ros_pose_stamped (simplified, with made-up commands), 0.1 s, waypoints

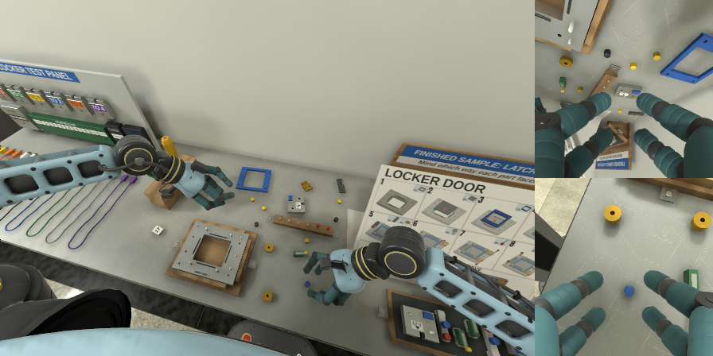R 279 -62 62, -16 51 -85, 95 31 1, 34, tips 18 -25 131, 19 25 131, -19 25 131, -19 -25 131. L 409 210 160, 29 -57 -77, 89 46 0, 21, tips 19 18 131, 19 -19 131, -19 -18 131, -19 18 131. Base. Camera 127 19 613, 61 16 -77, 25 -97 0
right_pose: {position: {x: 0.2791, y: -0.0624, z: 0.0622}, orientation: {x: -0.565, y: -0.777, z: -0.165, w: 0.222}}
right_gripper: {position: 0.0337}
right_thumb: {thumb_x: 0.0184, thumb_y: -0.0250, thumb_z: 0.1313}
right_index: {index_x: 0.0186, index_y: 0.0249, index_z: 0.1313}
right_middle: {middle_x: -0.0186, middle_y: 0.0247, middle_z: 0.1311}
right_ring: {ring_x: -0.0186, ring_y: -0.0250, ring_z: 0.1309}
left_pose: {position: {x: 0.4094, y: 0.2096, z: 0.1604}, orientation: {x: 0.488, y: 0.804, z: -0.177, w: 0.290}}
left_gripper: {position: 0.0205}
left_thumb: {thumb_x: 0.0185, thumb_y: 0.0182, thumb_z: 0.1310}
left_index: {index_x: 0.0186, index_y: -0.0185, index_z: 0.1314}
left_middle: {middle_x: -0.0186, middle_y: -0.0176, middle_z: 0.1312}
left_ring: {ring_x: -0.0186, ring_y: 0.0176, ring_z: 0.1312}
base: {forward: 0.0000, left: 0.0000, turn_left: 0.000}

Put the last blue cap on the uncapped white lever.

right_pose: {position: {x: 0.2926, y: -0.0571, z: 0.0617}, orientation: {x: -0.348, y: -0.935, z: -0.025, w: 0.060}}
right_gripper: {position: 0.0333}
right_middle: {middle_x: -0.0186, middle_y: 0.0248, middle_z: 0.1310}
right_ring: {ring_x: -0.0186, ring_y: -0.0251, ring_z: 0.1308}
left_pose: {position: {x: 0.4095, y: 0.2094, z: 0.1604}, orientation: {x: 0.488, y: 0.804, z: -0.177, w: 0.290}}
left_gripper: {position: 0.0198}
left_thumb: {thumb_x: 0.0185, thumb_y: 0.0183, thumb_z: 0.1309}
left_index: {index_x: 0.0186, index_y: -0.0195, index_z: 0.1312}
left_middle: {middle_x: -0.0186, middle_y: -0.0170, middle_z: 0.1303}
left_ring: {ring_x: -0.0186, ring_y: 0.0179, ring_z: 0.1313}
base: {forward: 0.0003, left: 0.0000, turn_left: 0.000}
